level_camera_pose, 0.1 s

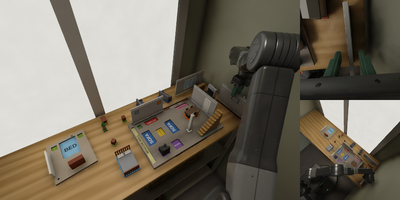R 461 602 662, 0 100 0, 87 0 49, 34. Base. Camera 731, -1 70 71, 100 2 0
R615651416500600500587500549034 B500500500

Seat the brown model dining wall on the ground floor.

R615657416500600500587500549034
